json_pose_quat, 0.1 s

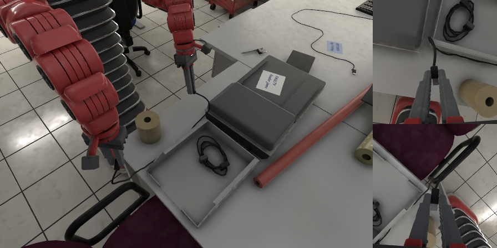R 677 -292 222, -3 -3 -100, -77 -63 4, 14. L 581 76 167, 34 -9 -94, 31 -93 20, 12. Camera 981 -352 730, -42 43 -80, 69 72 2
{"right": {"position": [0.677, -0.292, 0.222], "rotation": [0.019, 0.904, -0.427, -0.010], "gripper": 0.014}, "left": {"position": [0.581, 0.076, 0.167], "rotation": [0.074, 0.969, 0.171, 0.160], "gripper": 0.012}}

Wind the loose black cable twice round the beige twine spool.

{"right": {"position": [0.684, -0.314, 0.212], "rotation": [0.023, 0.881, -0.472, 0.006], "gripper": 0.000}, "left": {"rotation": [0.073, 0.969, 0.171, 0.160], "gripper": 0.000}}
